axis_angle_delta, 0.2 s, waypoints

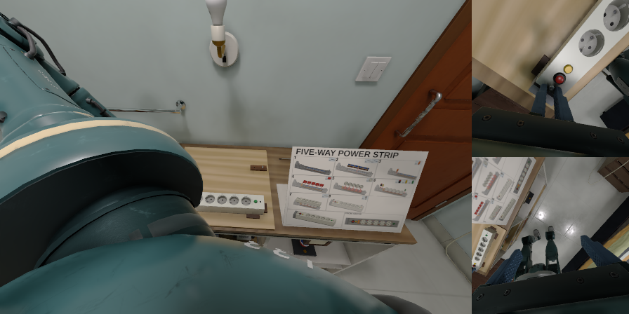R 367 -196 437, 0 0 -100, 0 -100 0, 110. L 125 464 75, 0 0 -100, -34 -94 0, 15. Base. Head 47 45. Camera 85 60 600, 48 52 -70, 73 -68 0

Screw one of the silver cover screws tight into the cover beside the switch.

right position: 0.0 0.0 0.0
left position: -0.1 -0.2 0.0; rotation: 0.00 0.00 1.00 15.7; gripper: 0.0
base: 0.0 0.0 0.0
